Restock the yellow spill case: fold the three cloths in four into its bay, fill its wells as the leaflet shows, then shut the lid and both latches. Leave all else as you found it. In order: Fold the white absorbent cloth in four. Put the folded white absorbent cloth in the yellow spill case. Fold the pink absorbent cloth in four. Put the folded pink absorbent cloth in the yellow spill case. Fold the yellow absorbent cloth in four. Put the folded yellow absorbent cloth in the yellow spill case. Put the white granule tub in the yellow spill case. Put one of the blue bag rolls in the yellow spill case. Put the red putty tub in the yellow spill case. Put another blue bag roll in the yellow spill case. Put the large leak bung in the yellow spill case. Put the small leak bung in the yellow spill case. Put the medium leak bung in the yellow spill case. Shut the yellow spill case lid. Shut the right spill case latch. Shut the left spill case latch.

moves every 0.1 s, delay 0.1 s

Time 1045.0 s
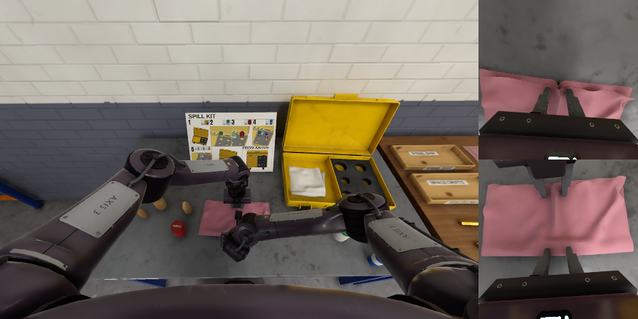C552 R497693304500591541600500501027e571597285 L497694335500600500600500500028e451577299 E500552

hold
hold
R500500499500500500490 L499501498500500500490
L499501498500500500490
L499501499500499500497
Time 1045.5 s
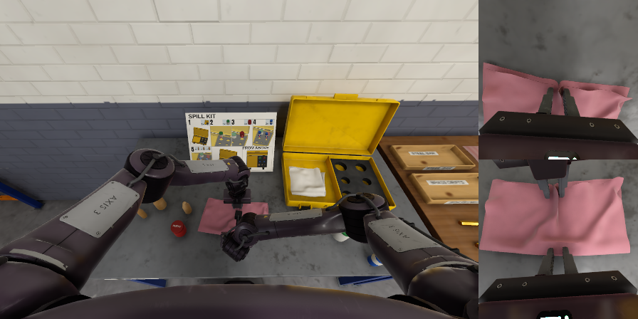C552 R497693304500591541600500501014e571597285 L497694334500600500600500500016e451577299 E500552

hold
hold
hold
hold
hold
R500500499500500500493 L499501499500500500493
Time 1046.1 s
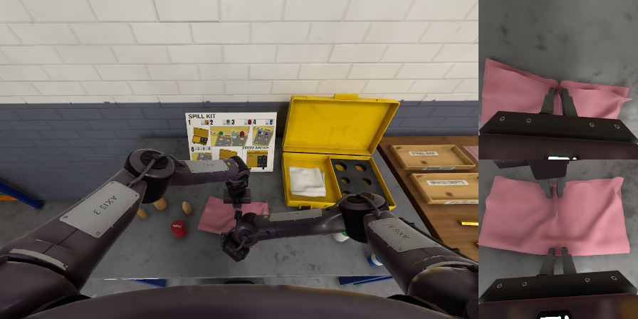C552 R497693304500591541600500501014e571597285 L497694335500600500600500501013e451577299 E500552

R500500499500500500493 L499501499500500500493
R500500499500500500493
hold
hold
R499500499500500500495
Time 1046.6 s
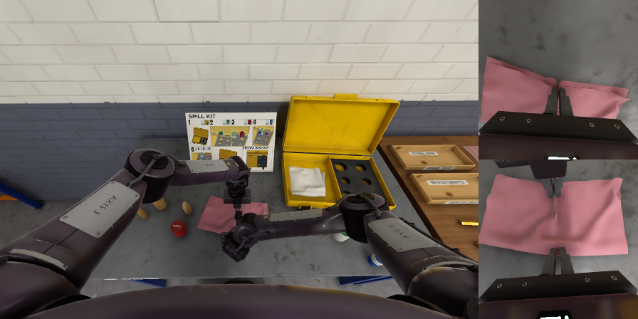C552 R497693304500591541600500501004e571597285 L497694335500600500600500500004e451577299 E500552

hold
hold
hold
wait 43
R500490500 L498492498499500500500
R500480500e506498501 L498482498
